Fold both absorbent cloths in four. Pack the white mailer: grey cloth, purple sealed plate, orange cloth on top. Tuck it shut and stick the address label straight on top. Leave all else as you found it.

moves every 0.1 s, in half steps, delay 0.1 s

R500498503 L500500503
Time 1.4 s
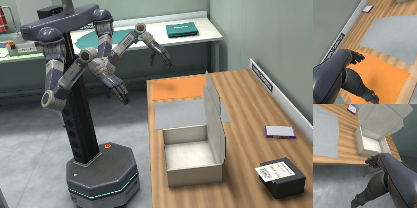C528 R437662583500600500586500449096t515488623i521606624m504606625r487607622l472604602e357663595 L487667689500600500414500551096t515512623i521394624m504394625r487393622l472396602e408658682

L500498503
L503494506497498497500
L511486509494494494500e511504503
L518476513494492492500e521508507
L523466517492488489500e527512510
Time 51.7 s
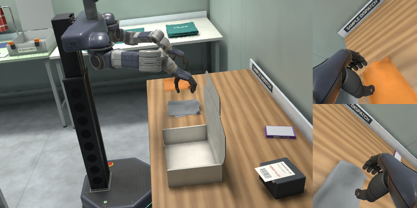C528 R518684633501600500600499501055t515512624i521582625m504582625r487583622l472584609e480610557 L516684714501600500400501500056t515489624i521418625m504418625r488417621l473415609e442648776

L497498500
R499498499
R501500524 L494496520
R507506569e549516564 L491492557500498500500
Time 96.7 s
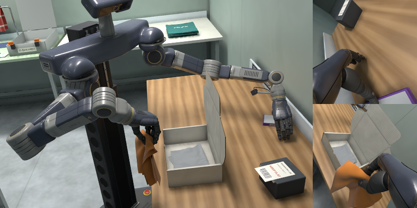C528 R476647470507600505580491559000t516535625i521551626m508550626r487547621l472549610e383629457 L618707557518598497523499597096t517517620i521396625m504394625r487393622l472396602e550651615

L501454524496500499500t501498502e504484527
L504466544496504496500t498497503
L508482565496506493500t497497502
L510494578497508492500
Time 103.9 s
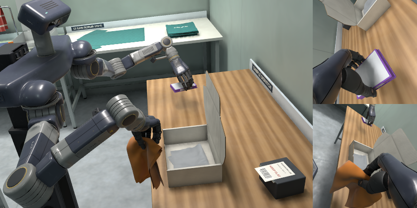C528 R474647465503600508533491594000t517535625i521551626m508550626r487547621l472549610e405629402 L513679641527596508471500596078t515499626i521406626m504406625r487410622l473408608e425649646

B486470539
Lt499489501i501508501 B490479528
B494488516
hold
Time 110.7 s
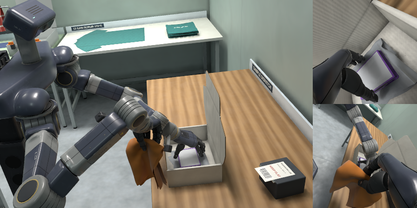C528 R474647463502600509521491597000t517535625i521551626m508550626r487547621l472549610e414629392 L511700520499596528400500496094t515508624i521400626m504398625r487398622l472397603e452659577

L493422518482500499500t500488500m500512500r500511500l501508504e504484535
R500498503 L491426531473500499500t500491500i500507499m500512500r500511500l501509504e491496551
R506500506 L490428541469500500500t500492499i500508499m500512500r500511500l500509503e482506558
R520504509500496500500 L486432551472500500500t500489500i500510500m500512500r500511500l500511502e479506558
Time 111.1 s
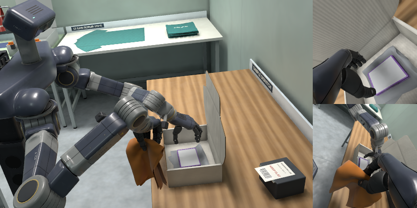C528 R475647464502600509521491597000t517535625i521551626m508550626r487547621l472549610e415629392 L510684525500600509400500496066t515493625i521411626m504415626r487413622l473409608e451658587

R537508511503492500500 L482438561480500500500t500490500i500511500m500512500r500511500l500512501
R557512514504488499500 L479442572t500490500i500511500m500512500r500512500l500512500
R572516519504486499500e569500530 L476446583497500500500t500491500i500512500m500505500r500505500l500511500
R581518521504486499500e572500535 L473446589t500492500i500506500m500504500r500506500l500504500
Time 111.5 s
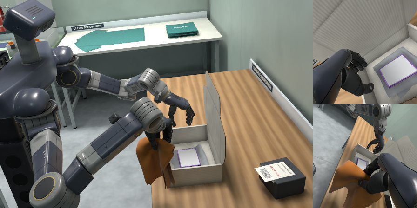C528 R484649466501599512514488598000t517535625i521551626m508550626r487547621l472549610e422630395 L506673538500600500400500496041t515482625i521424626m504428626r487426622l473423609e447659596

R581518521504486499500e573502543 L472448590t500497500i500505500l500503500
R581520521504484499500e575500550 L473448589
R578522524504484499500e569498552 L474448588t501494499i500505499m500502499
R565528531504488499500e561504552 L479448578t500499500i500501500m500500499
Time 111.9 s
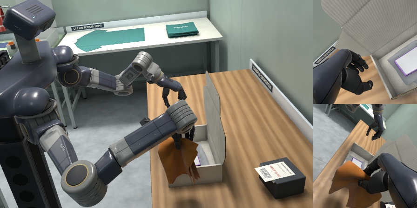C528 R503654470500599515502485599000t517535625i521551626m508550626r487547621l472549610e438630404 L501661557501600500400501496031t515477625i521431626m504431626r487430622l473428609e441657608

R549534541501490499500e551508551 L484450566
R530546555e541512544 L490452549m500499500
R513554566496498499500 L497454537m500500501e500460525
R504558572493500499500 L500462525e499452530
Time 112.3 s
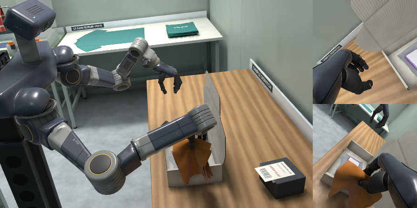C528 R513665483498599515496485599000t517535625i521551626m508550626r487547621l472549610e451633416 L498649571500600500400500496030t515476625i521431626m504430625r487430622l473428609e437650617

R498558575492502497500 L500472520e494454531
R497554576492502497500 L500484511e494466523
R494550576490500499500 L499492504e497480511
R494550576489500497500 L499496501
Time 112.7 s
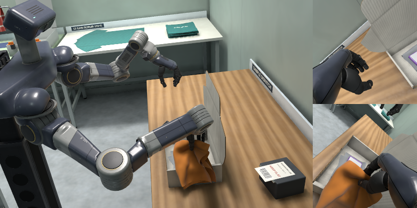C528 R513676497499600509496491599000t517535625i521551626m508550626r487547621l472549610e455636422 L499646574500600500400500496030t515476625i521431626m504431626r487430622l473428609e436643622

R494550576489500497500
R494548574487500499500
R496546572486500500500e527496561
R496544569483500497500
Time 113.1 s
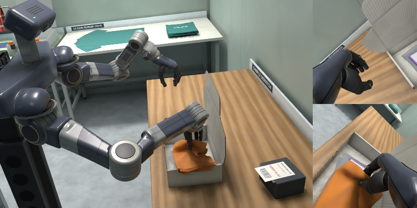C528 R512687513499600499496501600000t517535625i521551626m508550626r487547621l472549610e461638433 L499645574500600500400500496030t515476625i521431626m504431626r487430622l473428609e436642623

R494542568480500497500
R494542565482500499500
R494538559484500499500
R494534548490500499500
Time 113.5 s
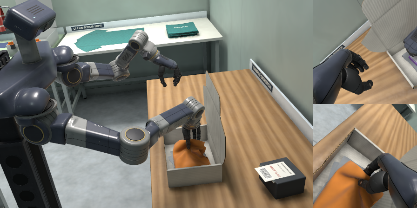C528 R512697528500599486496514599000t517535625i521551626m508549626r487547621l472549610e466636449 L499645574500600500400500496030t515476625i521431626m504431626r487430622l473428609e436642623

R496528535t503537482i497478490
R497516517t501525489i499489495m497497497r499507501l499505500
Rt499502497i500508500m497511500r499517502l498518501
R499498499t498485500i499518500m498520500r500526501l499525501
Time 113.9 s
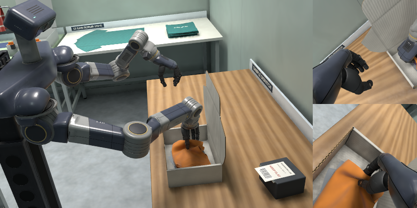C528 R512702534500598482496518598001t517537624i522553626m505553626r486555622l471556610e467638458 L499645574500600500400500496030t515476625i521431626m504431626r487430622l473428609e436642623

Rt498480501i499521500m498523500r500517499l501521499
Rt499482501i499518499m499516499r501508498
Rt500493500i500509500m499507500r501505499l502505499
Rt500499500i500503500m500501500
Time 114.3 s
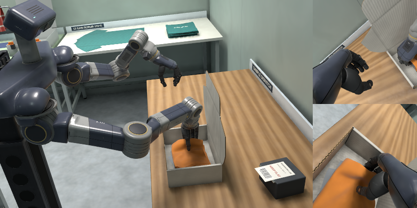C528 R512702534501598483496517598043t515518624i521575625m504576625r487573621l472577609e467638458 L499645574500600500400500496030t515476625i521431626m504431626r487430622l473428609e436642623

hold
hold
hold
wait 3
R497498497 L497498494
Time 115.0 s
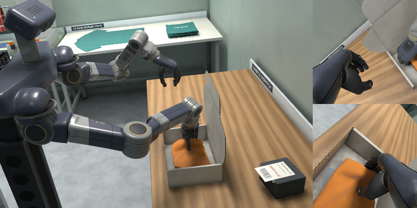C528 R512702534501598483496517598043t515518625i521576626m504575625r488576621l473578609e467638458 L499645574500600500400500496030t515476625i521431626m504431626r487430622l473428609e436642623

hold
R499498496
hold
hold
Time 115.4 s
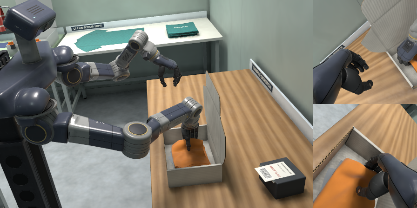C528 R512702534501598483496517598043t515518625i521576626m504575625r488576621l473578609e467638458 L499645574500600500400500496030t515476625i521431626m504431626r487430622l473428609e436642623

hold
R497454497508502500500t500502500i500499500r500496500l500496500e501480479
R496408493520504500500t500507499i500496499m500498499r500494500l500494500e503468455
R496394473520516500500t500503500i500497500m500497500r500498500l500498500
R494402455514528500500t500506499i500497500m500498500r500497500l500497500
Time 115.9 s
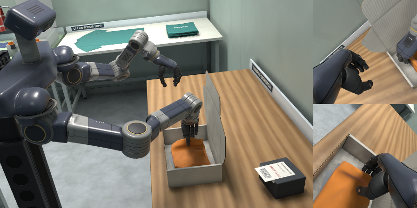C528 R511689533500600491499509600037t515522624i521573625m504574625r488571621l473573609e467633448 L499646574500600500400500496030t515476625i521431626m504431626r487430622l473428609e436642623

R496406448511534500500t500502500i500498500m500498500l500499500 L500494494
R497412449510536499500t500506499i500496499r500496500l500496500e482462431 L504488490
R501418453506536500500t501516496i500491498m500495499r500500501l500500499e482452442 L510480484
R504424459503536500500t500501500i500499500m500499500r500501500l500501500 L513472479e521460496
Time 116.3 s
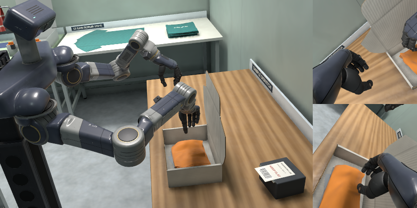C528 R511672524500600499521501598031t515526624i521570625m504572625r488569621l473571609e464627435 L499644573500600500400500496030t515476625i521431626m504431626r487430622l473428609e437641622

R506430463500538500500t501506499i500497500m500497500 L518466473e523442497
R507430465500538500500t499490502i500503501m500500501 L521462473
R509432466500538500500 L520462472
R509432466499538501500 L520460472
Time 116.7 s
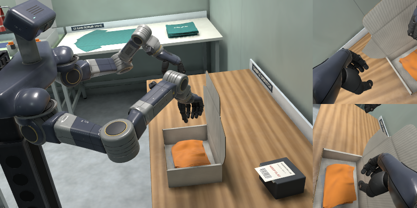C528 R513656516501600500548500588021t516532623i521566625m504569625r488570621l472572609e460616427 L504638568500600500400500496030t515476625i521431626m504431626r487430622l473428609e442631620

R509430466500536500500 L521460470
R507430465500536500500i500501500e483448489 L521462470
R506432466500538500500e483442494 L520462472
R507432467500538500500e489458500 L520462472
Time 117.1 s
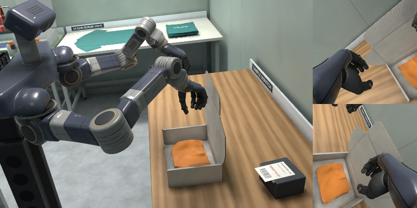C528 R515639507500600500573500568030t514524624i521569625m504570626r488570621l472572609e455601423 L509628560500600500400500496030t515476625i521431626m504431626r487430622l473428609e450622612

R510432467500536500500e499482507 L521462473
R514434469500536500500e507498513 L527464473
R524442473500538500500e517502525 L535466473
R537450477499538501500e517490534 L545472475
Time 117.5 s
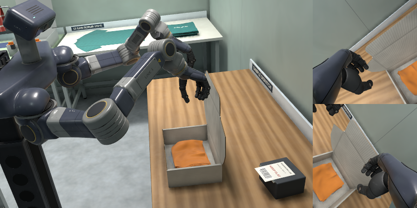C528 R518626501500600500588500548030t514524624i521569625m504570626r488570621l472572609e455599424 L514621555500600500400500496030t515476625i521431626m504431626r487430622l473428609e454616607

R550460482499538501500e518482544 L555476476
R561466487499538499500e524490555 L564480479
R569472490499536499500 L569482479
R568476492500534500500 L568484480
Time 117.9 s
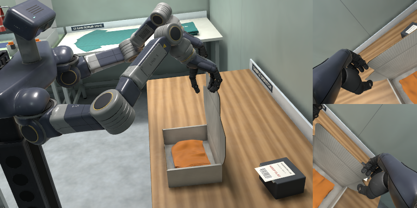C528 R531616496500600500599500517030t514524624i521569625m504570626r488570621l472572609e461596437 L529615549499600500400499496030t515476625i521431626m504431626r487430622l473428609e459608594

R541484493499522499500 L540490489
L511496497
hold
L494498500
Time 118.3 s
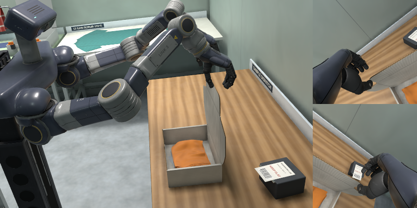C528 R539614495499600500600501504030t514524624i521569625m504570626r488570621l472572609e462594442 L537614547500600500400500496030t515476625i521431626m504431626r487430622l473428609e460606589

hold
hold
R500502503 L500500503
L500500503
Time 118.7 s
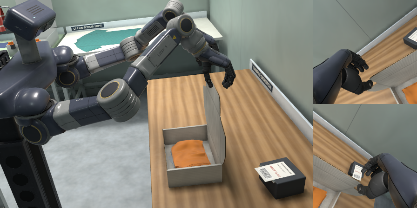C528 R538614495500600500600500504030t514524624i521569625m504570626r488570621l472572609e462594442 L536614547500600500400500496030t515476625i521431626m504431626r487430622l473428609e460606589

R496500501
hold
hold
hold
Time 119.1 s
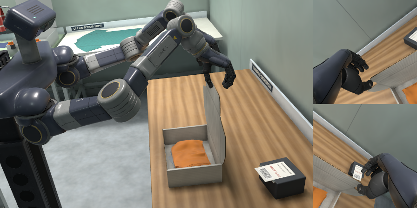C528 R538614496500600500600500504030t514524624i521569625m504570626r488570621l472572609e462594442 L537614547500600500400500496030t515476625i521431626m504431626r487430622l473428609e460606589

R497530500 L496530499
R497558500 L497558497e501538516
R499560499 L500560500e499536518
R499544499 L497544500
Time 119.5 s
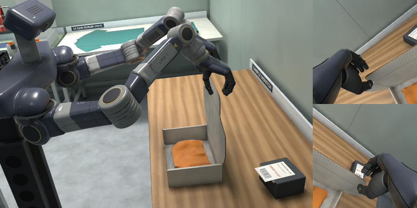C528 R538622495500600500600500504030t514524624i521569625m504570626r488570621l472572609e462598440 L537622547500600500400500496030t515476625i521431626m504431626r487430622l473428609e460610591

R496522499 L494522500
R496506499
L497498500
Rt501504500i500497500m500495500r500496500l500496500 Lt500495500i500505500m500505500r500505500l500504500
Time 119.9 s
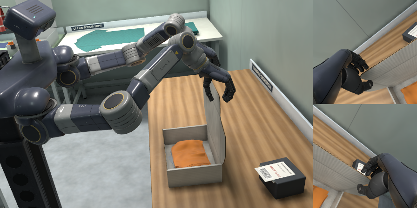C528 R538626495500600500600500504030t514524624i521569625m504570626r488570621l472572609e463601438 L536626547500600500400500496030t515476625i521431626m504431626r487430622l473428609e460614593

Ri500496500l500495500 Lt500494500i500506500m500506500r500506500l500505500
Rt500504500i500496500m500494499r500495500l500495500 Lt500494500i500507500m500506500r500506499l500505500
Rt500503500i500496500m500494499r500495500l500494500 Lt500495500i500506500m500506500r500506499l500505500
Rt500503500i500496500m500495500r500495500l500494500 Lt500495500i500506500m500506500r500506500l500505500
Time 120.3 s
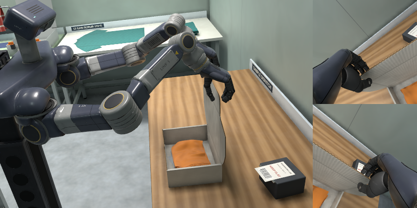C528 R539627495500600500600500504020t515529624i521565625m504562625r488564621l472566609e463601438 L537627547500600500400500496016t515469625i521439626m504438626r487438621l473434609e460614593

Rt500503500i500496500m500496500r500495500l500494500 Lt500495500i500507500m500506500l500505500
Rt500503500i500496500m500496500r500495500l500494500 Lt500495500i500507500m500506500r500505500l500505500
Rt500504500i500495500m500495500r500495500l500494500 Lt500495499i500507499m500506499r500506500l500506500
Rt500504500i500495500m500496500r500495500l500494500 Lt500494499m500506499r500505500l500506500
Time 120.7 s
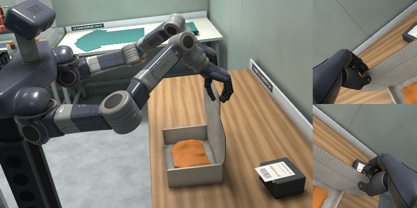C528 R538627495500600500600500504010t515533624i521559625m504557625r488558622l472558610e463601438 L537627547500600500400500496002t515463625i521447626m504446626r487444622l473441610e460614593

Rt500504500i500495500m500495500r500495500l500495500 Lt500499499m500501499r500506500l500507500
Rt500504500i500495500m500495500r500495500 Lt501487495i500508497m501503498r500507500l500508500
Rt500504500i500495500 Lt503474489i499515494m501506497
R494498500500500497500t500504500i500496500m500501500 L494498500500500497500t504466483i498519491m501508496
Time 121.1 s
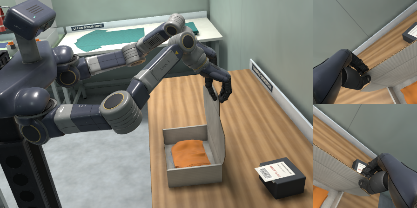C528 R539626495500600500600500504001t515537625i521553626m504552626r488552622l472553610e463601438 L537627547500600500400500496000t515461624i522448626m504448625r487452622l472450610e460614593

R486500500501500484500t501512496i499494497m500497498r500495500l501497500 L486500500501500484500t504468484
R476504499501500470500t503524489i499488494m501493496r500495498 L477502500501500470500i497520490m500510495
R470506499501500462500t504533483i499483491m501489495r501494497e476512445 L472504500501500462500i497521490
R470506499503502460500t504531484m501490495r502493497e475510449 L469508500501500462500
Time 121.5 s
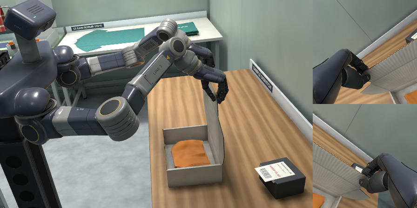C528 R535627495519598500598481504000t516540624i520552625m505552625r487551622l473550610e459602429 L534627547520598501402520496000t515460623i521448626m503447625r487453622l473451610e457620601

R472508500503502463500m500489494r502493497l500499500 L472510500501500462500
R476512499501500462500i502483492 L475514500501500462500
R476516499501500462500 L476516501501500462500e473542532
R477520497503502463500 L477520500503500463500
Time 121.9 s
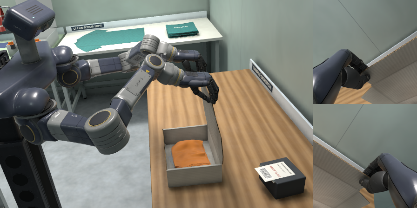C528 R531627495544590501590456504000t515540623i518552625m502552625r487552623l473549610e455605422 L529627547544590502410544496000t515459623i522448626m503447625r487453622l473451610e453628608

R480524497503502463500 L480524500503500463500
R482528499503502463500e494540486 L482528501501500465500
R483532497501502465500 L483532500501500465500
R484534499501502465500 L484534501503500463500t504472486i497523489m502512494
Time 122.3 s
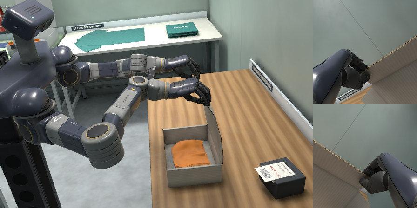C528 R527629495568573503573432503000t515541623i518552625m502552625r487552623l473549610e453612416 L525629547568573503427568497000t515458623i522447626m503447626r487453622l473451610e446638614

R486538497503502463500t503529485r501492496 L486538500501500462500e459564510
R486540497503502463500 L486538500500500463500
R487540499503502463500 L486540500501500465500
R489542497503502463500e499558507 L487542501503498463500e455562497
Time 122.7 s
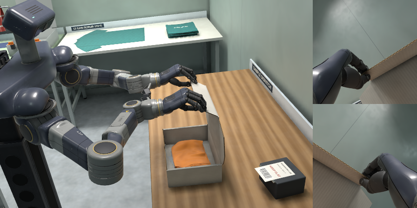C528 R524635495586551503551414502000t515540623i518552625m502552625r487551622l473549610e452624415 L522635547586551503449586498000t516460623i521448626m506447625r487453622l473451610e438652616

R492544497503500463500e500552511 L492544500501498462500e458554494
R496546499501500462500e500552517 L494546500501500462500t504470484i498522489m499511494e465544490
R501550499501502462500e504552524 L500550500503500463500e475534489
R504550499503502466500t502524489i501487494m502492496r501496498e507548530 L503550500503500466500t503476490i498517493m500508496e490522487
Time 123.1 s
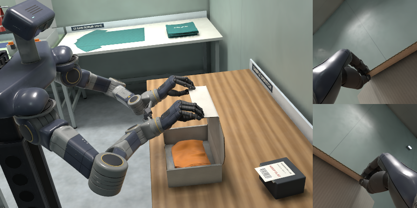C528 R522642495597523504523403502000t515539624i518551625m502552625r487550621l473549610e451635417 L520642547597523504477597498000t515461624i521448626m504448625r487453622l473451610e429663615

R504536499503500480500t500509497i501496498m501497499r500499499 L503536500501500479500t501491497i500505498m501503499e499512490
Rt500500499i500501500m499500500r500501500l500501500 Lt500500499i499499500m502500500r500499500l500499500
Rt500499500i499502500m499501500r500502500l500503500 Lt499501499i496498500m501498500r500497500l500497500
Rt500498500i499503500m500502500r500503500l500504500 Lt499502500i499497500m501497500r500496500l500496500
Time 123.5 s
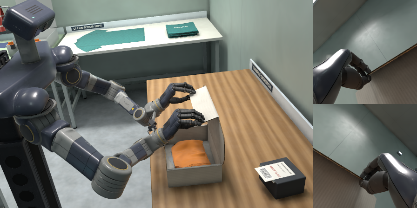C528 R522647495599510504510400500002t515536624i519554625m502554625r486552622l473550610e452642421 L521647547600509504491600499003t516463624i522446627m505446626r487453622l473450609e428666613

Rt500497500i499503500m500503500r500504500l500505500 Lt500503500i500496500m501497500r500495500l500495500
Rt500491500i501510500m500510499r500513500l500512500 Lt499509500i500488499m500491500r500486501l500488500
Rt500493500i502511500m502511499r501513499l500512500 Lt499507500i500487498m499489499r500488500l500489500
Ri502510499m502510499r501509500l500507500 Li499490497m499491498l500493500
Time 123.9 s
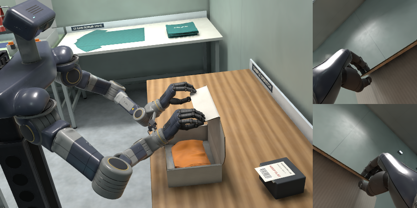C528 R523647495599511504511401500021t515529624i519565625m502565625r487564621l473562610e452642421 L521647547599510504490599499021t515470624i522434626m505435626r487439622l473438609e427667613

Ri502505499m502505499r501502500l500506500 Li499499499m499495498r500495499l500494500
Ri503502500m503502500 Li500503501m499499499
Ri503500500m502499500r500498500 Li500505501m499501500
Ri501497501m500496501 Lm500504501
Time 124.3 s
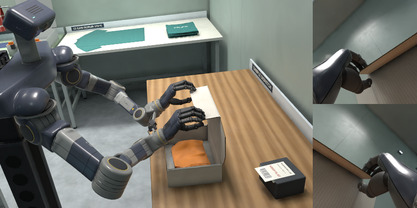C528 R523647495599511504511401500027t515528624i522570625m505570624r487568622l473567610e452642421 L521647546599510504490599499026t515472624i521431626m504430624r487435621l473433610e428666613

Ri499496501r500497500 Li500505500m500504501
Rm499496500 Li500505500
Ri499497500 Lm500503500
Rm500497500 Li500504499
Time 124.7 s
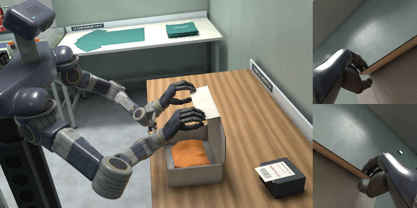C528 R523647495599511504511401500024t515528624i521566626m504566625r487565622l473568610e452642421 L521647546599510504490599499023t515472624i521434626m504434625r487435621l473432610e427666613

Ri499498499 Le493510496
Rm500498500r500501500 Le476532484
Ri500498500 Le459550473
Le453556465
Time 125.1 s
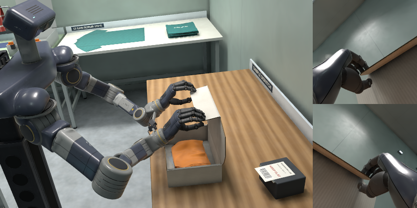C528 R523647495599511504511401500022t515528624i521565625m504565626r487566622l473568610e452642421 L521647546599510504490599499022t515472624i521436626m504435625r487435621l473432610e423673609

Li499502499e455552460
Le456548456
Le459542453
Le463538452
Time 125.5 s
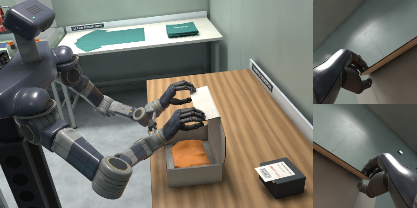C528 R523647495599511504511401500022t515528624i521565626m504565626r487566622l473568610e452642421 L521647546599511504489599499022t515472624i520436625m504435625r487435621l473432610e413683600

Ri500500499 Li500501499e466534452
Re490520499 Le476522462
Rm499499499e472550494
R499500501e458570494
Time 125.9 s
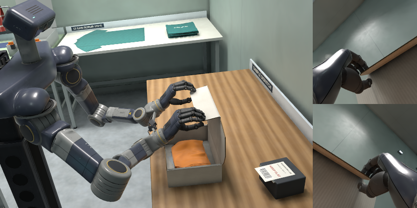C528 R523647495599511504511401500022t515528624i521565625m504565625r487566622l473568610e451644420 L521647546599511504489599499022t515472624i520435625m504435625r487435621l473432610e408688592

Rm500500499e438596494 Li501501500m501500500
Re441586503
Ri500500501e446574511
R499498499500500497500e445572518 Li500501500
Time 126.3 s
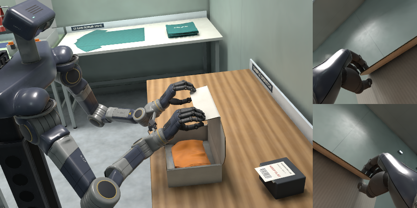C528 R523647495599511504511401500023t515528624i521566625m504566625r487566622l473568610e438663421 L521647547599510504490599499022t515472624i521435625m505434625r487435621l473432610e408688592

Rm500499500e443568525
Ri500499500e445564532 Lm499501499
Re448560538 Li500501500
Re449556542
